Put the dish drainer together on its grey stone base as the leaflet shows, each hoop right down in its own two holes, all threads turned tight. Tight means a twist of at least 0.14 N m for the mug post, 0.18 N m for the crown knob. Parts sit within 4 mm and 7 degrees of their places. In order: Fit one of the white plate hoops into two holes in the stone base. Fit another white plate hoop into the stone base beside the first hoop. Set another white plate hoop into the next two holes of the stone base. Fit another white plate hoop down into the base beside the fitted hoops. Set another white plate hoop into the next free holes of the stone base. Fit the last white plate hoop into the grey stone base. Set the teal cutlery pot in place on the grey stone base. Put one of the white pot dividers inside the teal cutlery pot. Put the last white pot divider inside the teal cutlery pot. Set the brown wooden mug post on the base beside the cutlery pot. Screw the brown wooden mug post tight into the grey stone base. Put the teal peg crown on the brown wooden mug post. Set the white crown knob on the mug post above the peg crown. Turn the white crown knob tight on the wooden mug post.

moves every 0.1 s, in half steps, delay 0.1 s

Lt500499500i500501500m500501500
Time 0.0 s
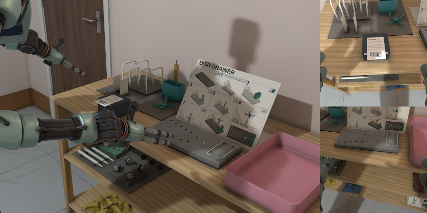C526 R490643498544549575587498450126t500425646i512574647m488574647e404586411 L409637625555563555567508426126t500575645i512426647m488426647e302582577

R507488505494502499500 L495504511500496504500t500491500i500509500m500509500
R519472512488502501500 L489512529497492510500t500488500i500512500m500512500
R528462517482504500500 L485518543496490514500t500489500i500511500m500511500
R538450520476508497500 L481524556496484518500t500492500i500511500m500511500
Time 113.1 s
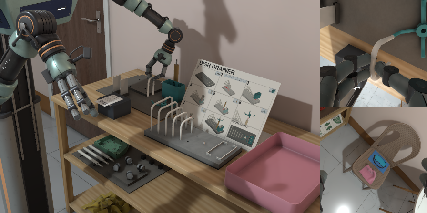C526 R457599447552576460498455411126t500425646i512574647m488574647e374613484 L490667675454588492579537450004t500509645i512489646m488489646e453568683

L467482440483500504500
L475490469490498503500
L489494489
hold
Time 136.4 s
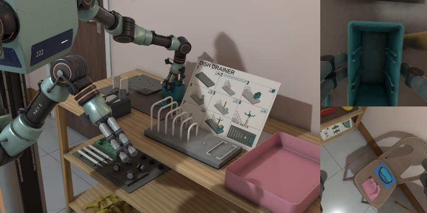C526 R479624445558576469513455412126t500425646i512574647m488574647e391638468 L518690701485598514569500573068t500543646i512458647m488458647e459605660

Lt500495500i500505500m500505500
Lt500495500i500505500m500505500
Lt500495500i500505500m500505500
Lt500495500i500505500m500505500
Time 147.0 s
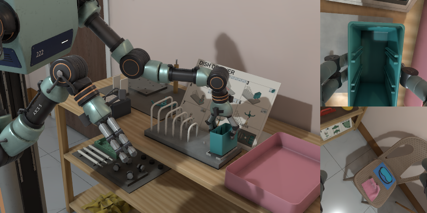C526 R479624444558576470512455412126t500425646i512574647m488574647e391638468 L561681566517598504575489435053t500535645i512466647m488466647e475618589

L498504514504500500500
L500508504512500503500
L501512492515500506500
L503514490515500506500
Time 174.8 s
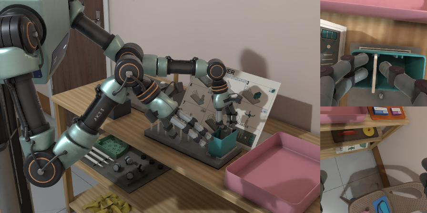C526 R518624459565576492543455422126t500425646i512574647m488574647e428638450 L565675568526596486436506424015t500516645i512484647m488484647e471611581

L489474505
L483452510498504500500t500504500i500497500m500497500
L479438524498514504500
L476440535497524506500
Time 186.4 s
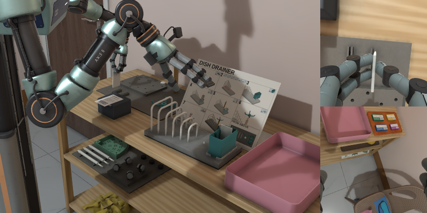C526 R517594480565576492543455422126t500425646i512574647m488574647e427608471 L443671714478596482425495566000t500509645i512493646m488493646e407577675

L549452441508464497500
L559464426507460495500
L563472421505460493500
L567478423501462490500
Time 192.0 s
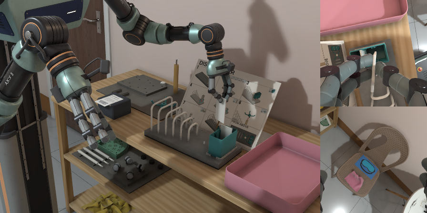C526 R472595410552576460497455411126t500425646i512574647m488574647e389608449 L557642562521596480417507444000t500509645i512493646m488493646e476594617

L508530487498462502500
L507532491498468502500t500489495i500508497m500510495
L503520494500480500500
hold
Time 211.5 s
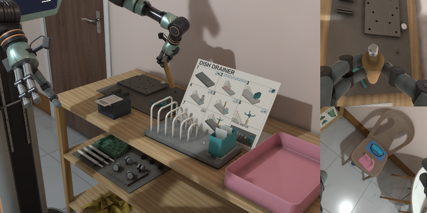C526 R432594450548576456490455411126t500425646i512574647m488574647e353608495 L505648675476584548569479570017t500518645i512483646m488484647e452570680

L493494435485464490500
L495494437485464492500
L499492437487464492500
L503490440487464492500
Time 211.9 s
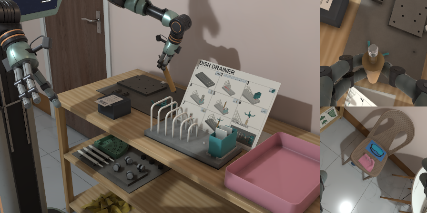C526 R432594450548576456490455411126t500425646i512574647m488574647e353608495 L505647661472590533547483587017t500518645i512483646m488484647e454571678

L505490438485464494500
L505490440487464494500
L507490440486464496500
L511488441486464496500
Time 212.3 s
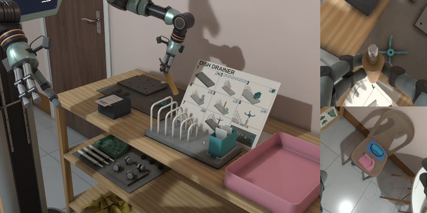C526 R432594450548576456490455411126t500425646i512574647m488574647e353608495 L506645648470594516521490597017t500518645i512483646m488484647e455573676

L513488441486464498500
L513488441486464500500
L515488439486462500500
L517488440488462501500
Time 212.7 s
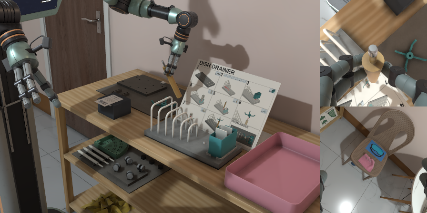C526 R432594450548576456490455411126t500425646i512574647m488574647e353608495 L509643635468595498494500600017t500518645i512483646m488484647e457576672

L519488440488464501500
L521490442488464501500
L521492440486462500500
L521492442488464503500
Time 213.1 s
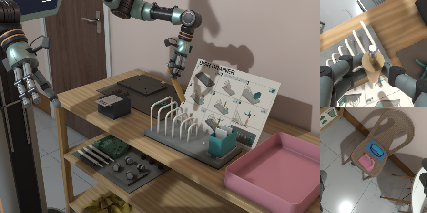C526 R432594450548576456490455411126t500425646i512574647m488574647e353608495 L514642621470594481467509594017t500518645i512483646m488484647e459580666

L523492440488464503500
L523494442488464503500
L525496442486462502500
L527496443486462502500
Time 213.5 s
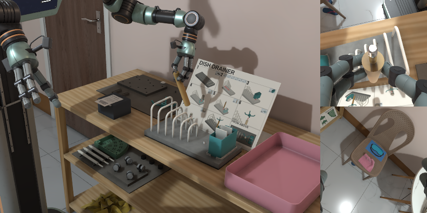C526 R432594450548576456490455411126t500425646i512574647m488574647e353608495 L519641609475591465443515581017t500518645i512483646m488484647e461584661

L526496447487464505500
L526496449487466505500
L526498451485464506500
L528500453485464506500
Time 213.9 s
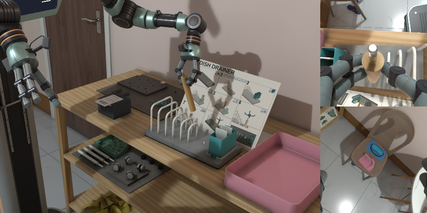C526 R432594450548576456490455411126t500425646i512574647m488574647e353608495 L526640596484586451423520561017t500518645i512483646m488484647e462587655

L529502455485464506500
L529502457485464508500
L529504459485466508500
L528508463485466510500
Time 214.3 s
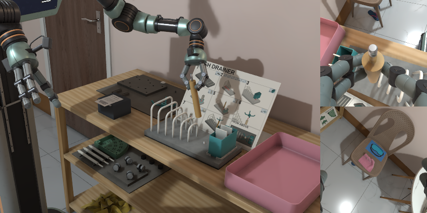C526 R432594450548576456490455411126t500425646i512574647m488574647e353608495 L533641586493579439409520536017t500518645i512483646m488484647e462590650

L528512467487466511500
L529516473486466513500
L527524477486466515500t500485494i500513495m500513495
L524532483486466515500
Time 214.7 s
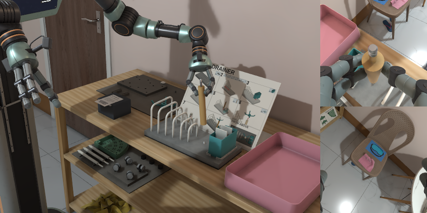C526 R432595450548576456490455411126t500425646i512574647m488574647e353608495 L540644579503572431401514510017t500518645i512483646m488484647e463592644

L519540490488470515500
L515542496490474517500
L506528499495484511500
L500508500
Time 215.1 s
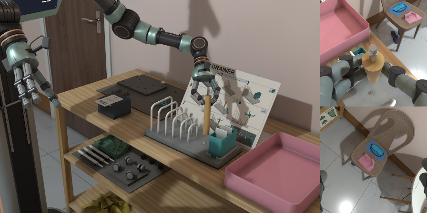C526 R432594450548576456490455411126t500425646i512574647m488574647e353608495 L545652576510566426401501487017t500518645i512483646m488484647e464594638

hold
hold
hold
L497510508506500497500
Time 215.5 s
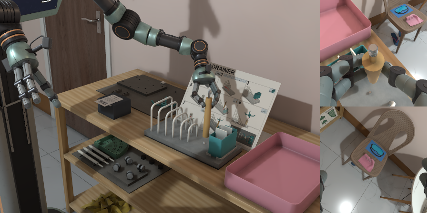C526 R432594450548576456490455411126t500425646i512574647m488574647e353608495 L545654576511566426401499484017t500518645i512483646m488484647e464594637

L496524516510500497500
L494530517512500497500
L496528516510500497500
L495524511508500497500
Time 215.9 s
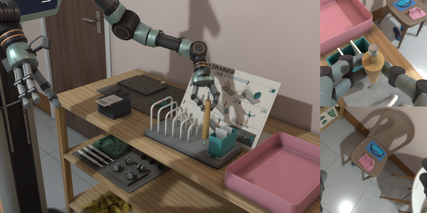C526 R432595450548576456490455411126t500425646i512574647m488574647e353608495 L545658578512570430401502484017t500518645i512483646m488484647e463594637

L497514506
L496506502
L496500500
hold
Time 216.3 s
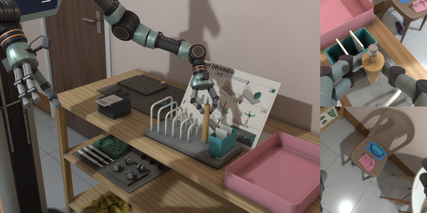C526 R432594450548576456490455411126t500425646i512574647m488574647e353608495 L545663580513572432401503485017t500518645i512483646m488484647e463594636

hold
L498500502
L498502502
L498506500
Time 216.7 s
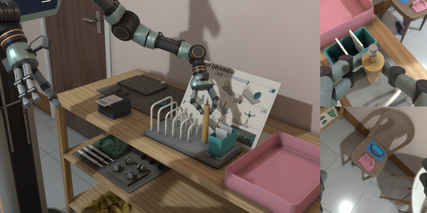C526 R432594450548576456490455411126t500425646i512574647m488574647e353608495 L545663580513572432401503485017t500518645i512483646m488484647e463595636

L498510500
L498510500
L498506500
L498502500502500500500
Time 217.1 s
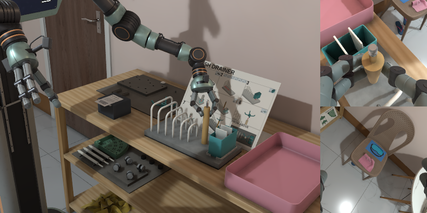C526 R432595450548576456490455411126t500425646i512574647m488574647e353608495 L545666580513572432401503485017t500518645i512484646m488484647e464594634

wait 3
Lt500493498i500507498m500507498
Lt500499500i500500501m500500501
Lt500501500i500498500m500498500
Lt500502500i500497500m500497500
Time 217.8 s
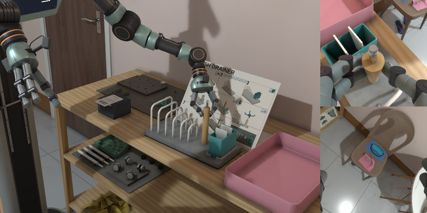C526 R432594450548576456490455411126t500425646i512574647m488574647e353608495 L545666580513573433401503485018t500518645i512483647m488483647e465594634

Lt500503499i500496499m500496499
Lt500508500i500493500m500491500
hold
Lt500505500m500495500
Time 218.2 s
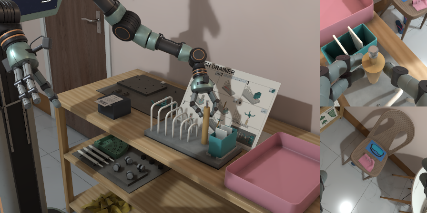C526 R432595450548576456490455411126t500425646i512574647m488574647e353608495 L545666580513573433401503485027t500522645i512479646m488479647e465594633

hold
hold
L498496500504494500500i500499500
L496494500514484504500
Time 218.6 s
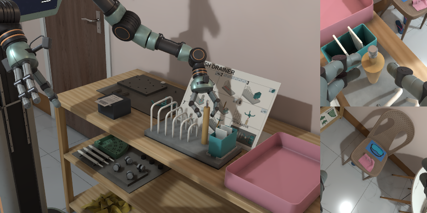C526 R432594450548576456490455411126t500425646i512574647m488574647e353608495 L545666580513573433401503485036t500527645i512475647m488474647e464594634

L496492498521478506500
L496492498523474509500
L496492496525472509500
L496494496525472509500
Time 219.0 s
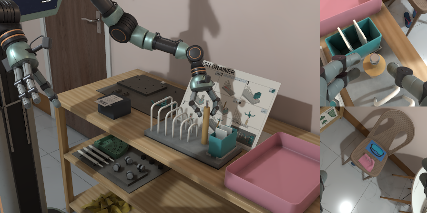C526 R432594450548576456490455411126t500425646i512574647m488574647e353608495 L545665580518582445404502471036t500527645i512474647m488474647e461597635

L498492496525472511500
L498492496523472513500
L498492496522470515500
L498494498522472515500
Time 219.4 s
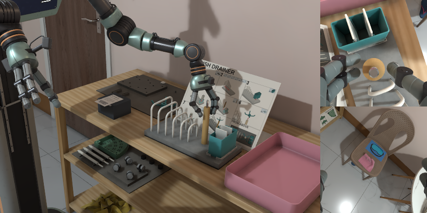C526 R432595450548576456490455411126t500425646i512574647m488574647e353608495 L545664580521591465412501452036t500527645i512474647m488474647e460598630

L500492498522472517500
L498494498520472516500
L498494496518472518500
L498494498518472518500
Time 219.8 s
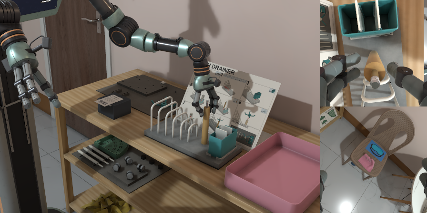C526 R432595450548576456490455411126t500425646i512574647m488574647e353608495 L545664579515597483424501435036t500527645i512474647m488474647e463597620

L500492498518474518500
L500494498516474518500
L498494498512480515500
L498496500
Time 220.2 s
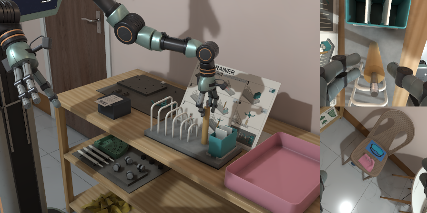C526 R432595450548576456490455411126t500425646i512574647m488574647e353608495 L545663579503600498439500421036t500527645i512474647m488474647e471590610

hold
hold
hold
hold
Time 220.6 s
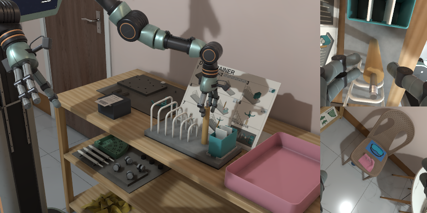C526 R432595450548576456490455411126t500425646i512574647m488574647e353608495 L545663579500600501442500419036t500527645i512474647m488474647e473587607

L494496499
L492492497498500498500t500497500i500504500m500505500
Lt500496500i500505500
Li500505500m500505500
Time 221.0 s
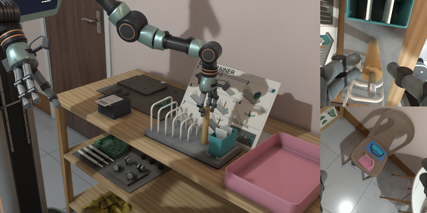C526 R432595450548576456490455411126t500425646i512574647m488574647e353608495 L545662579500600500442500419035t500527645i512475647m488475647e472589608

Lt500496501i500505500m500506500
Lt500496501i500505500m500505500
Lt500496500i500505500m500505500
Lt500494500i500501500m500506500
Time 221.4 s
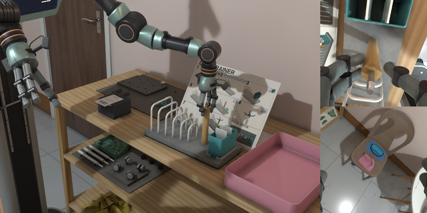C526 R432594450548576456490455411126t500425646i512574647m488574647e353608495 L545662579501600500442500419024t500522646i512480647m488481647e471589608

Lt500494500i500499500m500506500
Lt500495500m500501500
Lt500498499i500504499m500503499
Lt500494497i500509498m500507497
Lt500490495i500512496m500511495
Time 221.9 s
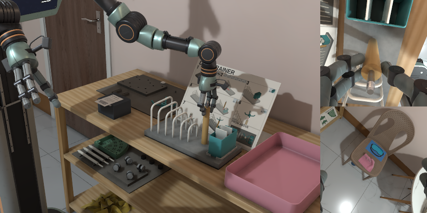C526 R432595450548576456490455411126t500425646i512574647m488574647e353608495 L545662579501600500442500419018t500517646i512481647m488484647e471589608

L498498500500508500500t500491496i500510497m500509496
L496496500500544500500t500493497i500507498m500507498
L496496500500582500500m500506498
L498496500500600500500t500492497
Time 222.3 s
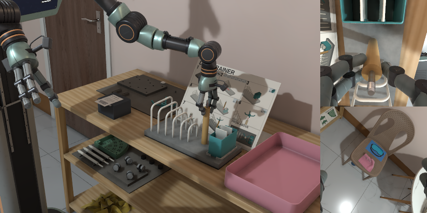C526 R432594450548576456490455411126t500425646i512574647m488574647e353608495 L545662579500600500426500433016t500517645i512482647m488485647e471589608

L498496498500604500500t500491497i500509497m500508497
L498496498500608500500t500490496m500509497
L496496498500606500500i500510497
L496496496500604502500
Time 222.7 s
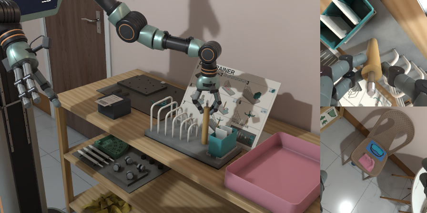C526 R432594450548576456490455411126t500425646i512574647m488574647e353608495 L545663579500600500400500503015t500517645i512483647m488485647e472589608

L496496496500606502500
L494496495498608500500
L494496495498606500500
L493496495500606500500
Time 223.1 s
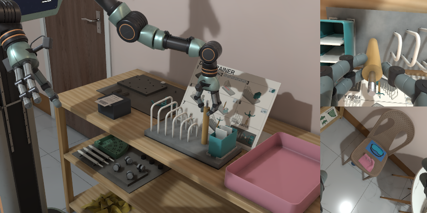C526 R432594450548576456490455411126t500425646i512574647m488574647e353608495 L545663580500600500431500573015t500517645i512484647m488486647e472588608

L493496495500606502500
L493496495500606502500
L491496495500606500500
L491496495500604500500
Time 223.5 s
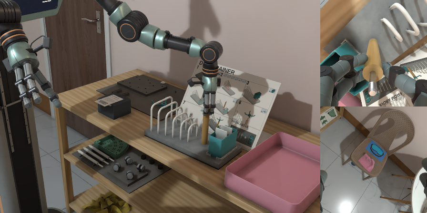C526 R432595450548576456490455411126t500425646i512574647m488574647e353608495 L546663579500600500502500600015t500518645i512484646m488487646e472588608

L490498497500604502500t500488495i500507497m500507497
L490498497500608502500
L490496497500604500500
L490496499500606500500
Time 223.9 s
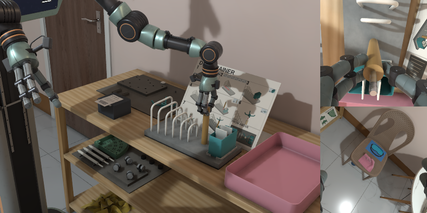C526 R432594450548576456490455411126t500425646i512574647m488574647e353608495 L546663579500600500571500570015t500518645i512485646m488487646e472588608

L490498499500604502500
L490496499500604502500
L490496499500600500500
L492498501500562500500
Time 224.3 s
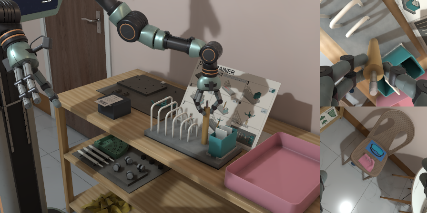C526 R432595450548576456490455411126t500425646i512574647m488574647e352608495 L545663579500600500600500501015t500518645i512485646m488487646e472588608

L492496501500524500500
hold
hold
Lt500491497i500505499m500504499
Lt500497499i500502499m500502499
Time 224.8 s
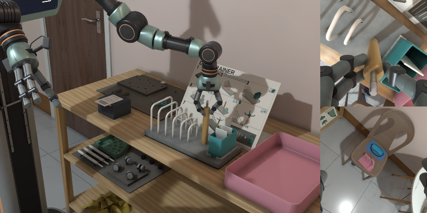C526 R432595450548576456490455411126t500425646i512574647m488574647e352608495 L545663579501600500598499482016t500519645i512484646m488487646e472589608

Lt500501500i500499500m500499500
Lt500502500i500498500m500498500
Lt500503500i500496500m500496500
Lt500503500i500495500m500495500
Lt500504499i500494500m500492500
Lt500504499m500493500
